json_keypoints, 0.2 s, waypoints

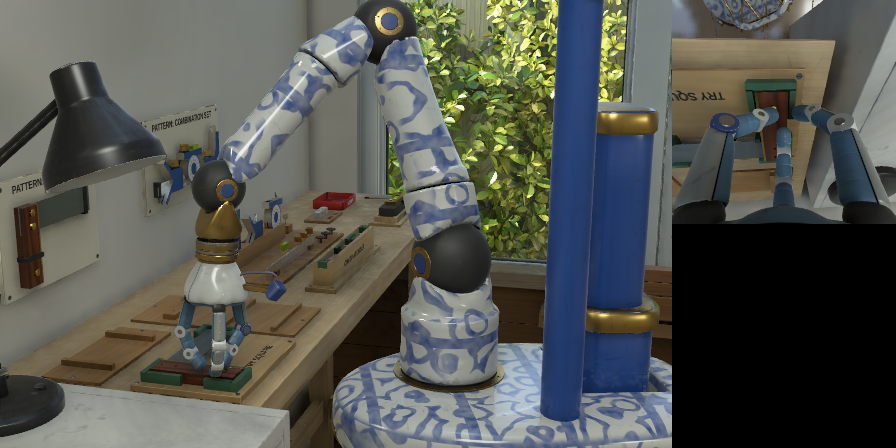R 396 4 46, 6 5 -100, 76 65 8, 21, tips 0 -16 145, 17 10 147, -17 10 146. Camera 289 1260 533, -5 -97 -22, -100 6 -1
{"arm": {"points": [388.7, -2.1, 165.7, 380.6, -9.3, 44.5, 411.2, 17.0, 47.6], "thumb": [0.0, -15.9, 144.6], "index": [16.7, 9.7, 146.6], "middle": [-17.1, 9.5, 146.3]}}

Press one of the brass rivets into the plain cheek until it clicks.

{"arm": {"points": [391.8, -16.0, 186.7, 380.2, -25.9, 64.7, 420.6, 8.9, 69.8], "thumb": [0.0, -35.4, 152.8], "index": [17.2, 9.9, 146.6], "middle": [-17.5, 9.6, 146.3]}}
